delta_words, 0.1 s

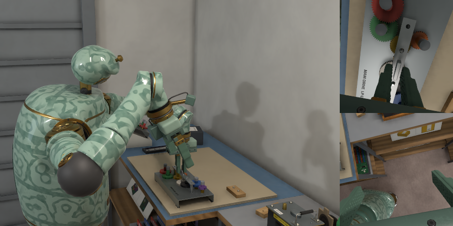R 29 364 1000, 39 91 14, 35 0 -94, 110. L 46 584 1442, 1 100 0, 94 -1 35, 14. Base. Camera 680, 0 24 97, 100 0 0

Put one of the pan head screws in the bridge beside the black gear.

R right 0 L right 1 up 11 near 1 ccw 1 B500500500
